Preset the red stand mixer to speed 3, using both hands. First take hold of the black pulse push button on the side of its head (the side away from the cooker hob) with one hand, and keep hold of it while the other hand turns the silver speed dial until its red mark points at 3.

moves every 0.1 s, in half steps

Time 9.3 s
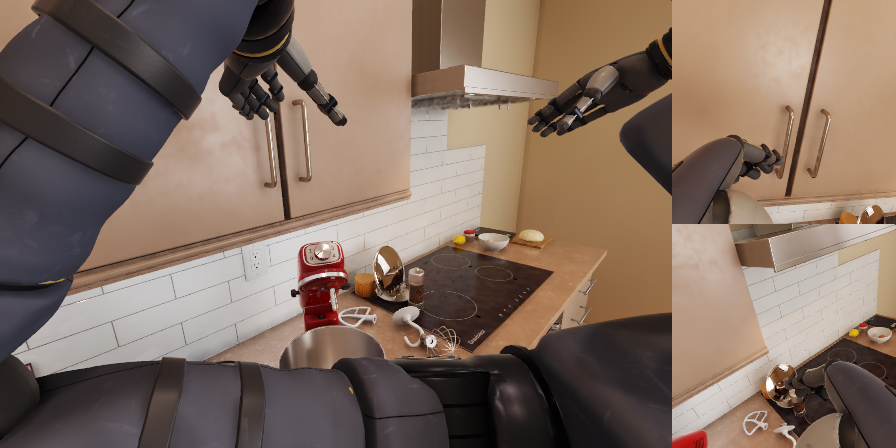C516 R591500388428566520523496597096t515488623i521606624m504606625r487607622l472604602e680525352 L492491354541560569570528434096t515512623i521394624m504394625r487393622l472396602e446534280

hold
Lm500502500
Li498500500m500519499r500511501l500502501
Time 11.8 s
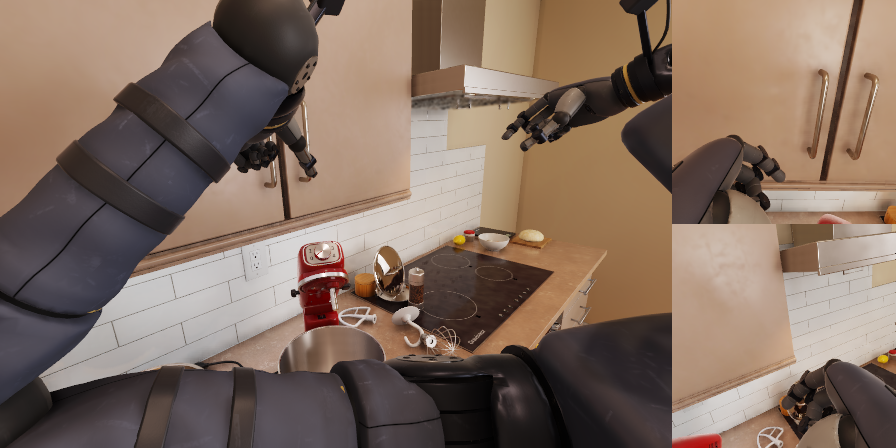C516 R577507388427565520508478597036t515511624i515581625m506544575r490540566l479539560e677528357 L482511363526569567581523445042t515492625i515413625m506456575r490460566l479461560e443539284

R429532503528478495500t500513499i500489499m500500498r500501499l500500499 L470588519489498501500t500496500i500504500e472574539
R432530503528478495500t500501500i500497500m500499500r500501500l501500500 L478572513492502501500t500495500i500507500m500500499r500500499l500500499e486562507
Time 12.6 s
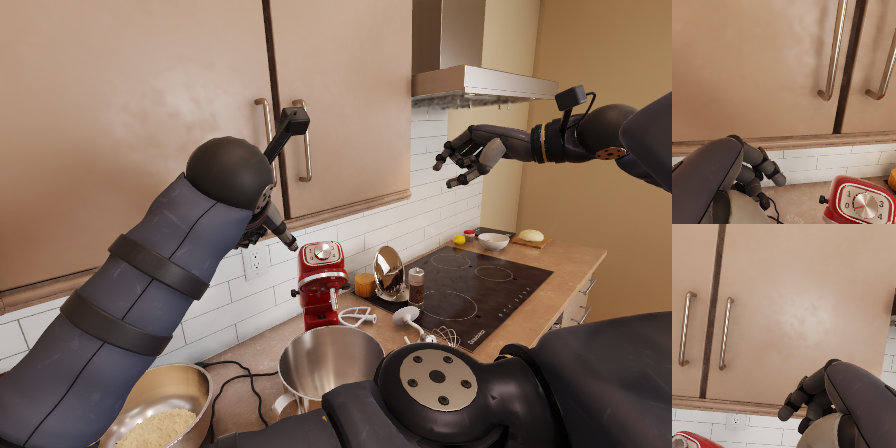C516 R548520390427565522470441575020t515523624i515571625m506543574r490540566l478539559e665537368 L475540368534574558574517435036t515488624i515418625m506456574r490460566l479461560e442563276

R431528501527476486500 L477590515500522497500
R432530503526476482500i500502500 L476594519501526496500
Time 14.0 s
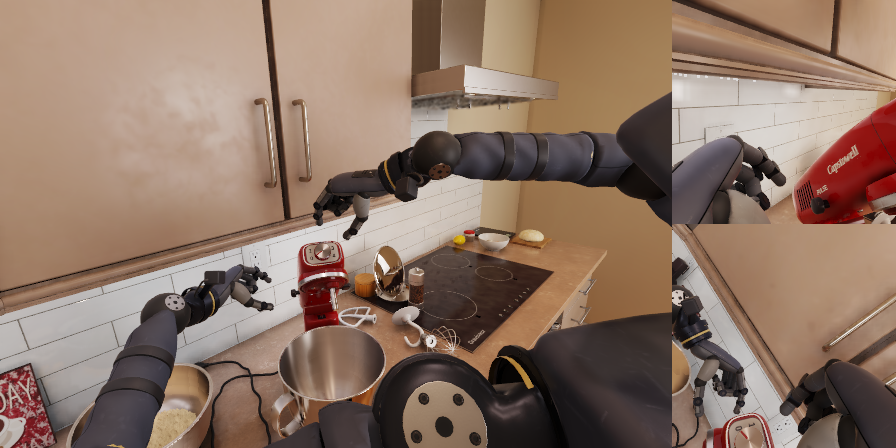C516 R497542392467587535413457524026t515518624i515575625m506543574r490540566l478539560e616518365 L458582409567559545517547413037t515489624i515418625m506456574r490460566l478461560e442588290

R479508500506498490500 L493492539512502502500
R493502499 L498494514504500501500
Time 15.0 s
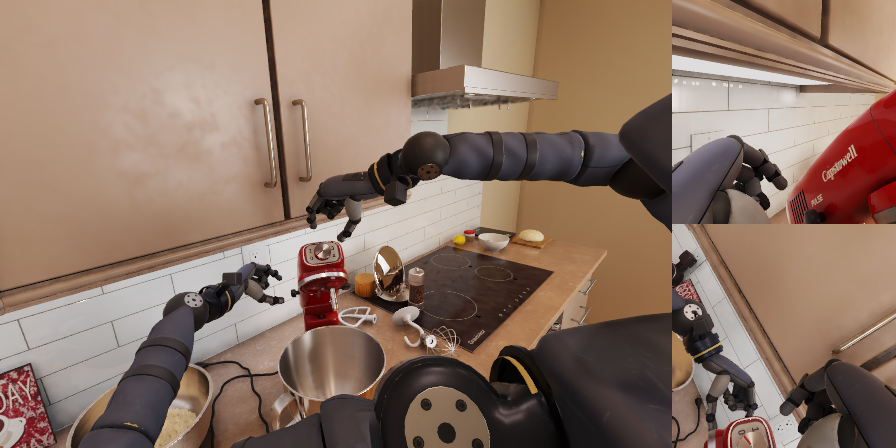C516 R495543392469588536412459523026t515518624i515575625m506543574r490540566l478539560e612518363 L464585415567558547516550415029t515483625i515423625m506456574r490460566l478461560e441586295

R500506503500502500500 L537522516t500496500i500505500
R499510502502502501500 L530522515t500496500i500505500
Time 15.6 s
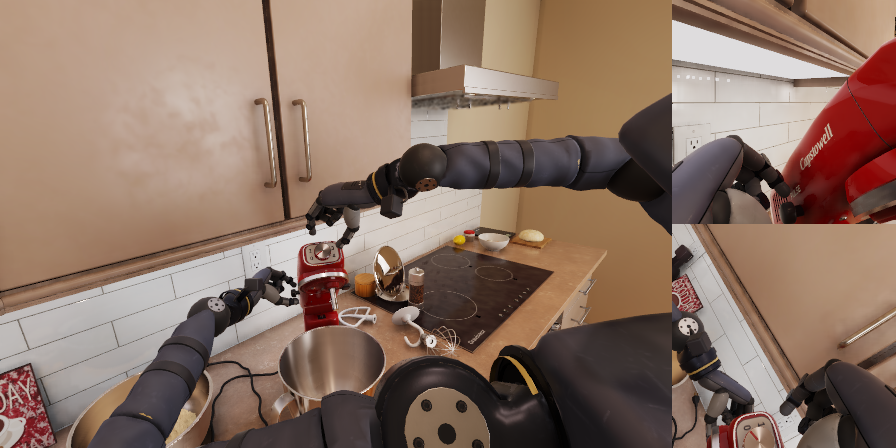C516 R494547393468587538413458524026t515518624i515575625m506543574r490540566l478539560e611518363 L471589419567558547516550415017t515476625i515432625m506456574r490460566l478461560e440585297

R496520505503502500500 Lt500495500i500505500
R495520506504502501500 Lt500495500i500505500
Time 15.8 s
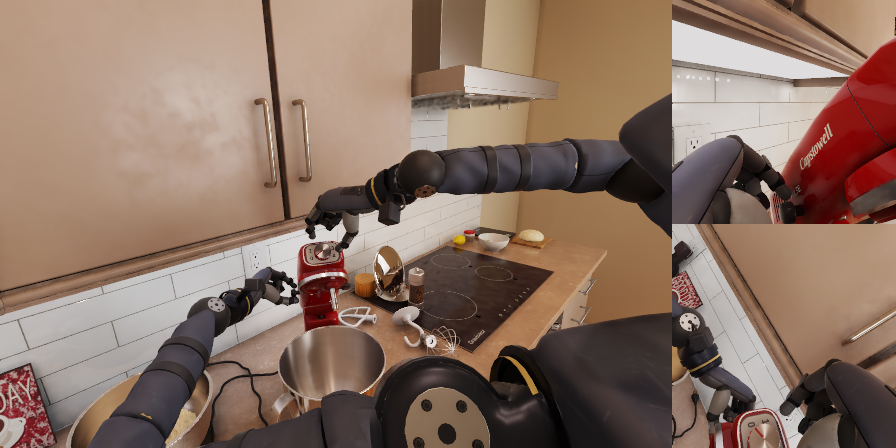C516 R494550394469586540413458524026t515518624i515575625m506543574r490540566l478539560e611519363 L471589419567558547516550415012t515473625i515435625m506456574r490460566l478461560e440585297

R495520506503502503500 Lt500495500i500505500
R496518507e494500498 Lt500495500i500505500
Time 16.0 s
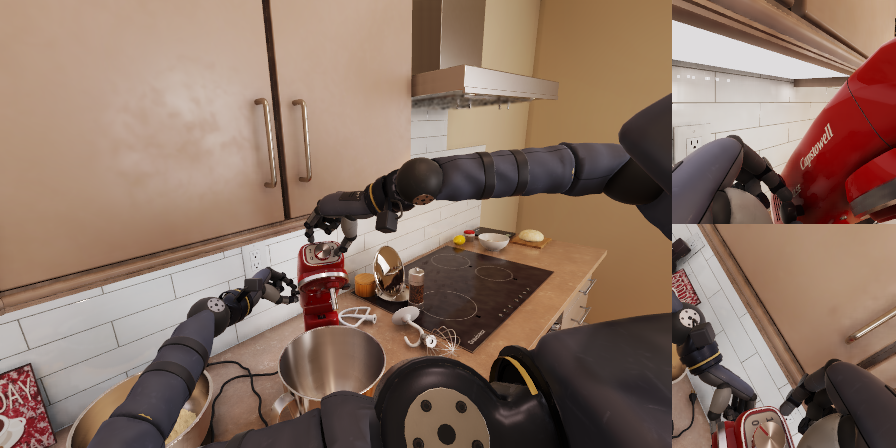C516 R493552394468586540413457524026t515518624i515575625m506543574r490540566l478539560e610520364 L471589419567558547516550415008t515470625i515438626m506456574r490460566l478461560e440585297

R496516507502502501500e494500498 Lt500495500i501505500
R498512506 Lt500497499i500503499
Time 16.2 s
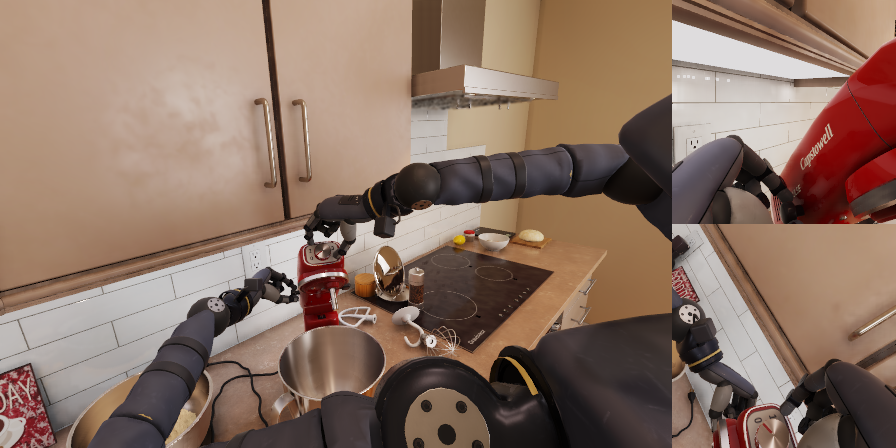C516 R493553395468585541414456525026t515518624i515575625m506543574r490540566l478539560e610519363 L471589419567558547516550415007t515469625i516439626m506456574r490460566l478461560e440585297

R497510503 Lt501492497i501507497m500500498r500500498l501500499
R497506503 Lt501488496i502512496m500500497r500500497l501500497
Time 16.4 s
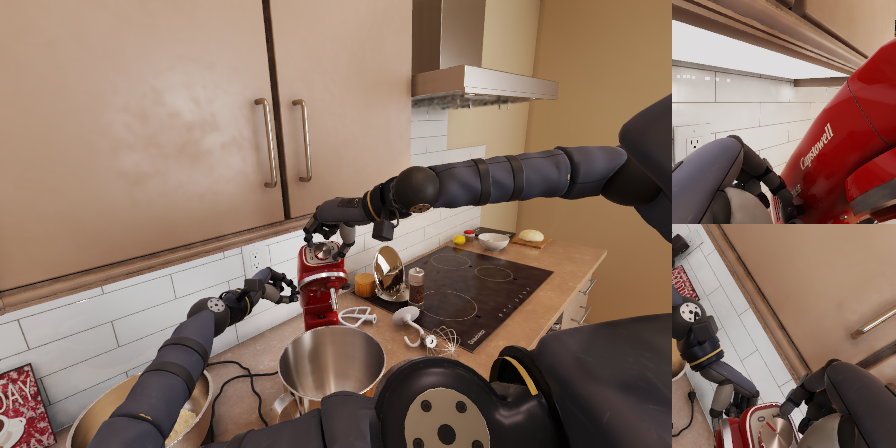C516 R492554396468585541414456525026t515518624i515575625m506543574r490540566l478539560e609520364 L471589419567558547516550415006t515469624i515439625m506456573r490460565l479461559e440585297

Lt501487496i502513496m500500497r500500497
Lm500500497r500500497l501500497
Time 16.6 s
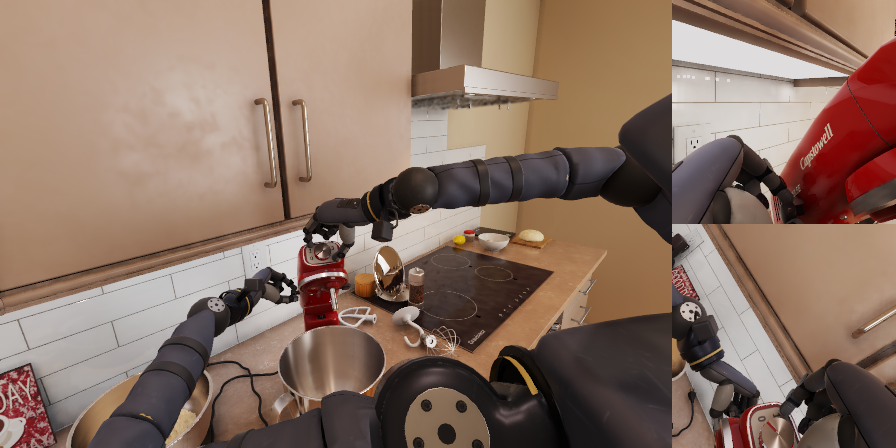C516 R492554396468585541414456525026t515518624i515575625m506543574r490540566l478539560e609520364 L471589419567558547516550415006t515469624i516440625m506456571r490460563l479461557e440585297

Lm500500497r500500497
Lm500500497r500500497l500500498
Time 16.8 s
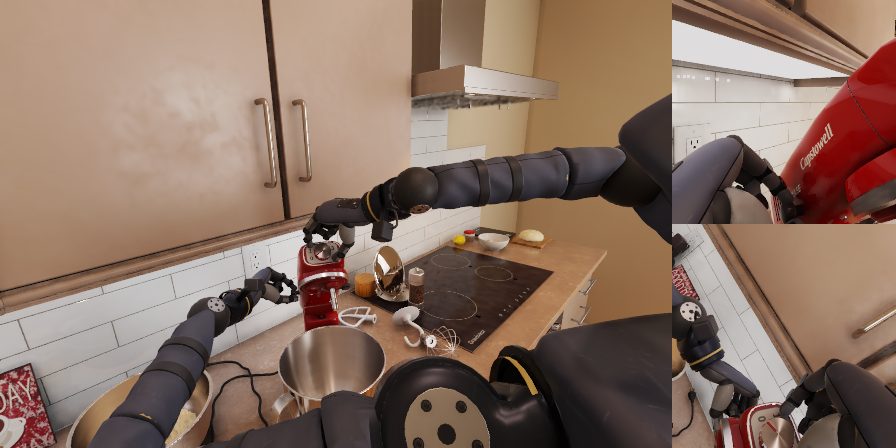C516 R492554396468585541414456525026t515518624i515575625m506543574r490540566l478539560e609520364 L471589419567558547516550415006t515469624i516440625m506456569r490460561l479461555e440585297

Rt500505500i500496500 Lm500500497r500500497l500500498
Rt500512500i500489500
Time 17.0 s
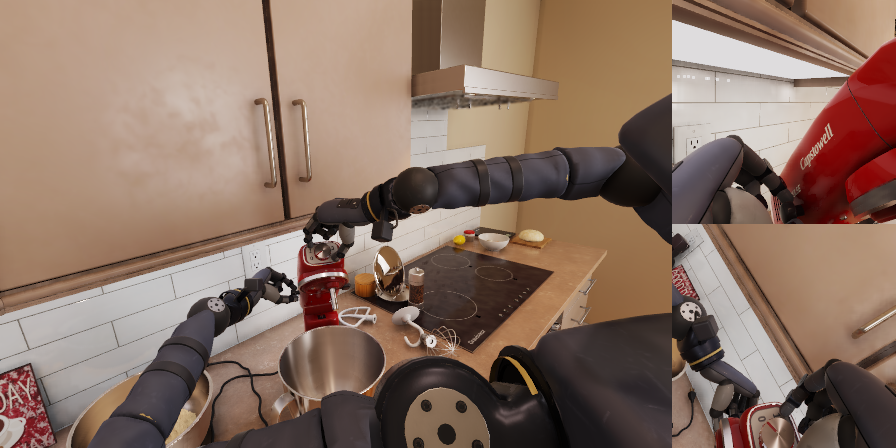C516 R492554396468585541414456525022t515521624i515573625m506543574r490540566l478539560e609520364 L471589419567558547516550415006t515469624i516440625m506456568r490460559l479461554e440585297

Ri500489500 Lm500500497r500499497l500499498
Rt500504499i500497499r500500499l501500499
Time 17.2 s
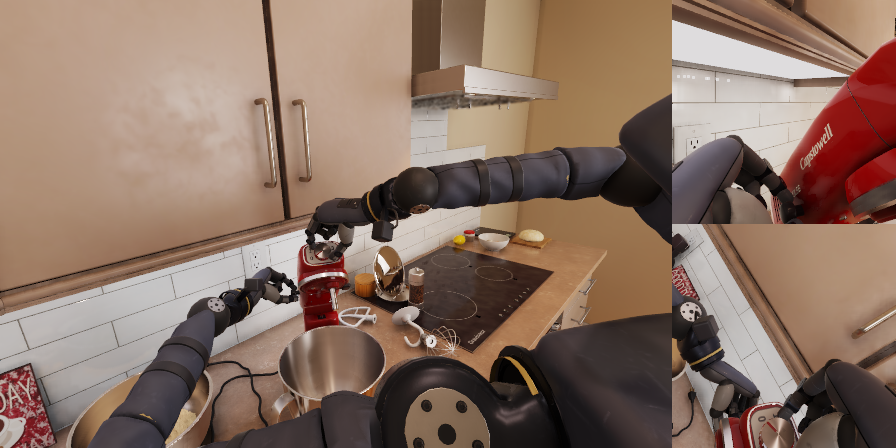C516 R492554396468585541414456525016t515525625i515569626m506543574r490540566l478539560e609520364 L471589419567558547516550415006t515468624i516440625m506456566r491460558l479460553e440585297

Rt501507498i501495498m500500497r500500497l501500497 Lm500500497l500499498
hold
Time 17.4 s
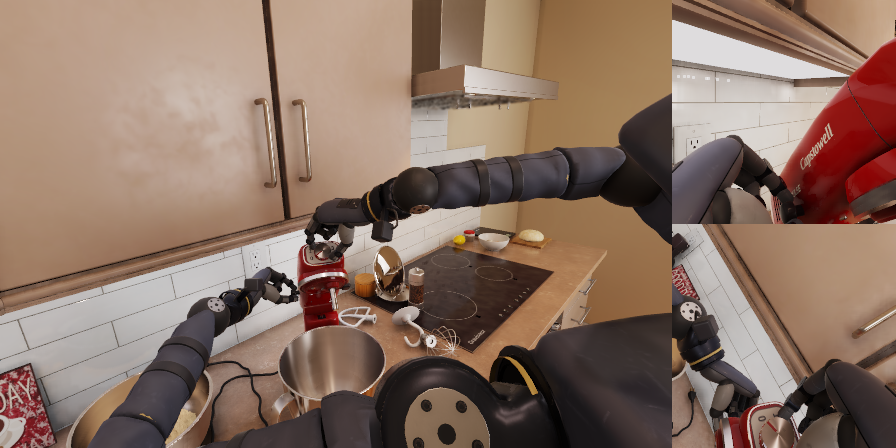C516 R492555396468585541414456525016t515525624i515569625m506543572r490540564l479539558e609520364 L471589419567558547516550415006t515469624i516440625m506456565r491459557l479459552e440585297

Rt500504499i500498500m500500497r500500497l501500497 Lm500499498r499499499l500499499
Rm500500497r500500497l500500497
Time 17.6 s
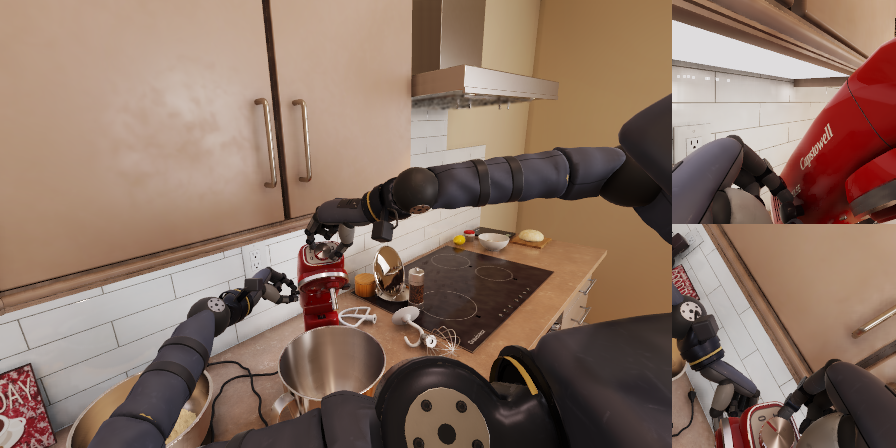C516 R492555396468585541414456525016t515525624i515569625m506543571r490540563l479539556e609520364 L471589419567558547516550415006t515469624i516440625m506455563r490459557l478459551e440585297

Rm500500497r500500497
Rm500500497r500501498l500501499 Lt502487496r500498499
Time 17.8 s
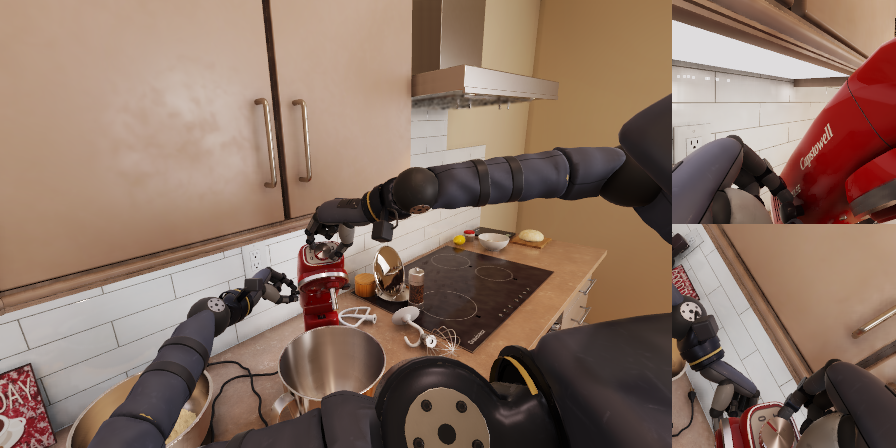C516 R492555396468585541414456525017t515525624i515569625m506544569r491540561l479539555e609520364 L471589419567558547516550415006t515469624i516440625m506455563r490458556l478459551e440585297

R500500500499500502500l500501499
R503500500495508512500r499501499e507512511
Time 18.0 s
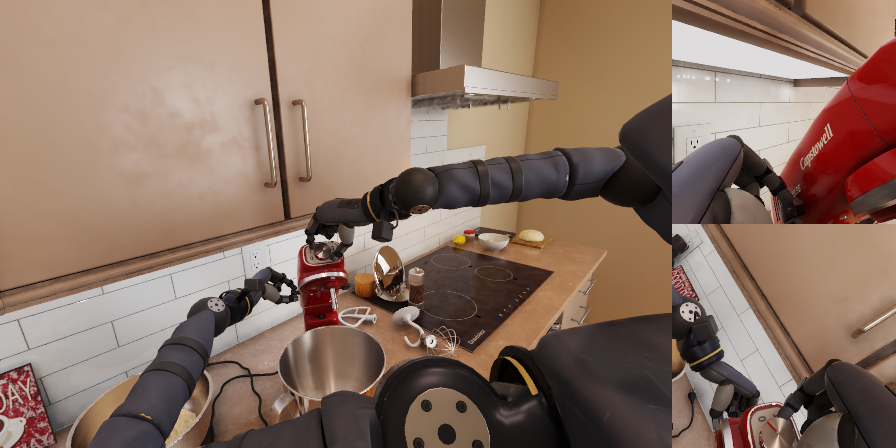C516 R492555396467585541414455526017t515525624i515569625m506544567r491541560l479540554e609520364 L471589419567558547516550415006t515468624i516440625m506455563r490457556l478458551e440585297

R504500501491518523500
R504502501486526535500t501506499i501496499
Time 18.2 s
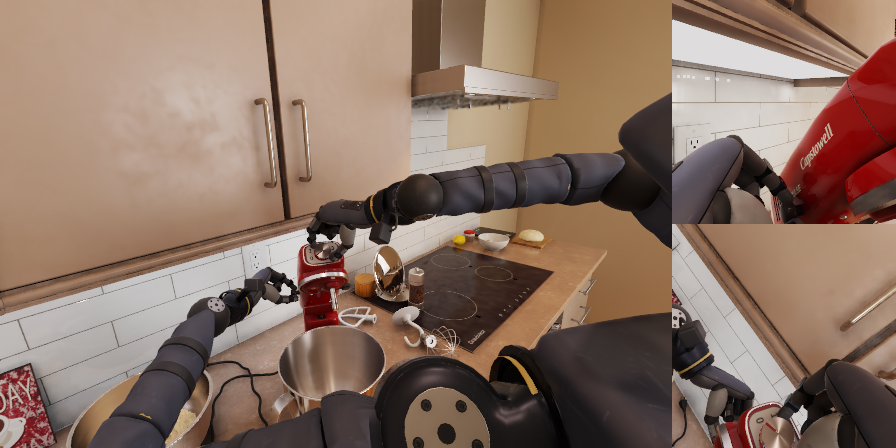C516 R493554396462583540422448534016t514525624i515569625m506544567r490541560l479540554e610522366 L471589419567558547516550415006t515468624i516440625m506455563r490457556l478458551e440585297

R506502500482530543500
R504504498483532548500t502506499i501494499m500501499r500501499
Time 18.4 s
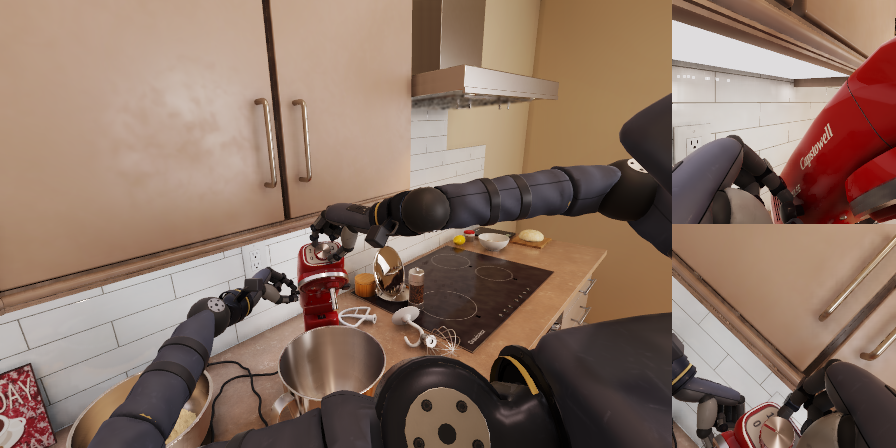C516 R493555396453579539436439546015t514526624i516569625m506544567r490541560l478540554e612527369 L471589419567558547516550415006t515468624i516440625m506455563r490457556l478458551e440585297

R503504500484534550500t502507499i500493499m500501498l500501499
R504504498486532551500t502508498i500492498m500501498r500501498l500501498
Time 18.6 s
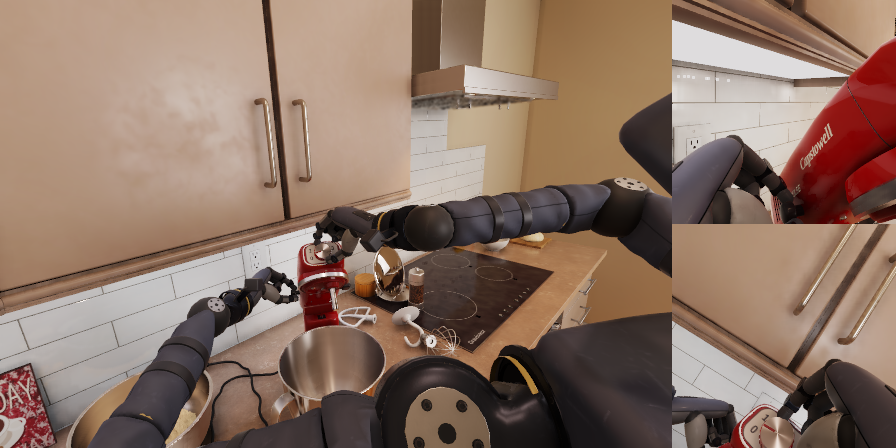C516 R493555396444572541454432557016t515526624i515568625m506544566r490542559l478541553e612535372 L471589419567558547516550415006t515468624i516440625m506455563r490457556l478458551e440585297

R503504497487532552500t502510498i501491498m500500498r500501498e480572517
R503504497488530551500t502511498i501490498m500500498r500501498l500501498
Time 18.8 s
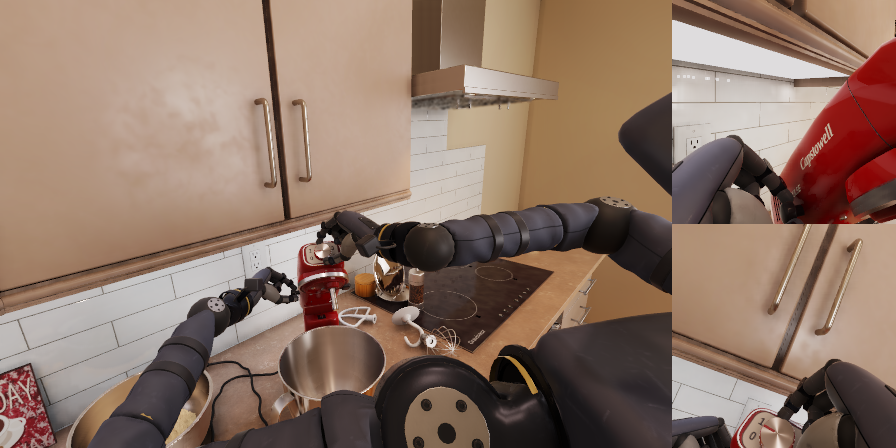C516 R493555396436562545475428565016t515526624i515568625m506545565r490542558l478541552e610543374 L471589419567558547516550415006t515469624i516440625m506455563r490457556l478458551e440585297

R503504497491528548500t502512498r500501498
R501504496493522539500m500501498e472546499
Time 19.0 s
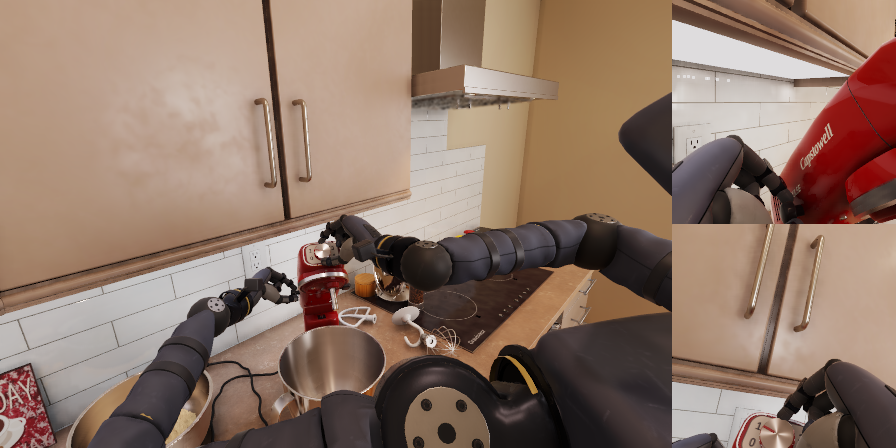C516 R493555396431553549494428569015t514526624i515568625m506545564r490543556l478542551e607550375 L471589419567558547516550415006t515468624i516440625m506455563r490457556l478458551e440585297

R500502497495516527500t502512497
R500502497498510514500
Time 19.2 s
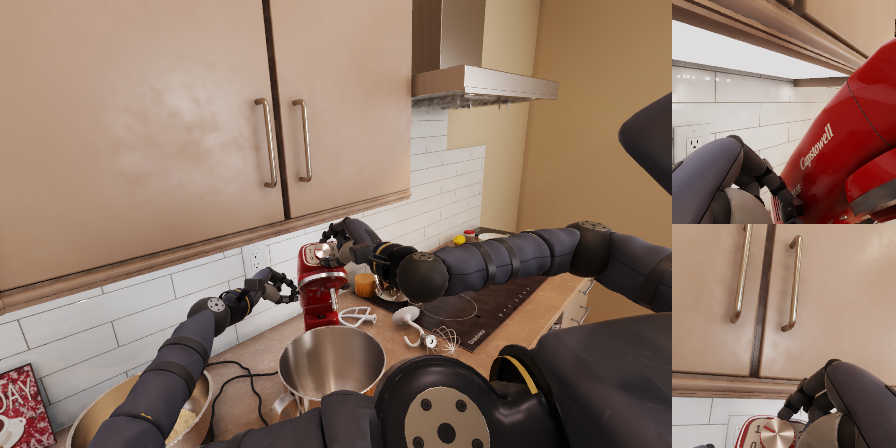C516 R493555395429547552503429570016t514526624i515568625m506545563r490543556l478542551e605553374 L471589419567558547516550415006t515468624i516440625m506455563r490457556l478458551e440585297

hold
R500500500t502510498i501492498
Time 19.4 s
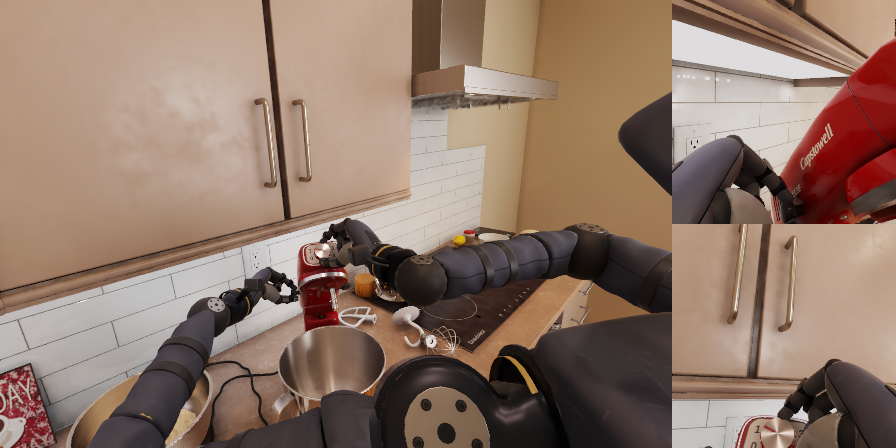C516 R493555395429547553504428570016t514526624i515568625m506545562r490543556l478542551e604554374 L471589419567558547516550415006t515468624i516440625m506455563r490457556l478458551e440585297

Rt502506499i501495499m500499501
Rt502505499i501496499m500499502r500499501l501499501
Rt502505499m500499503r500499502l501499502e497512500
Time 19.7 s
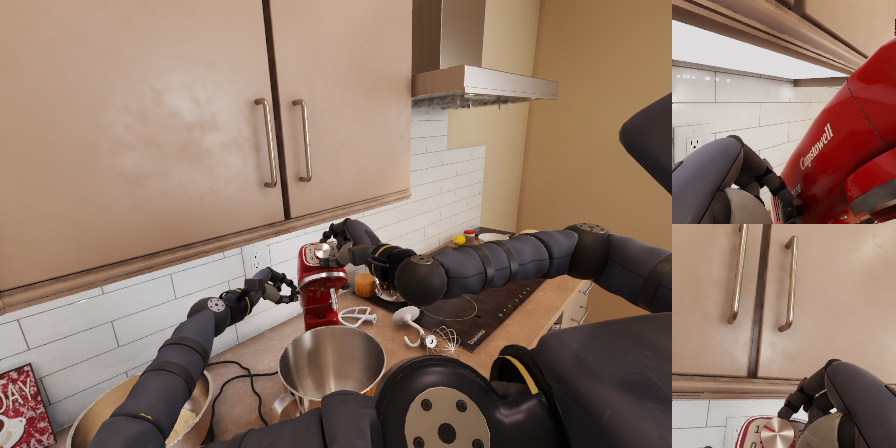C516 R493555395429547553504428570016t514525624i515568625m506544564r490542557l478541552e604554374 L471589419567558547516550415006t515468624i516440625m506455563r490457556l478458551e440585297

Rr500499502e496534502
Ri500496499m500500502e496544502
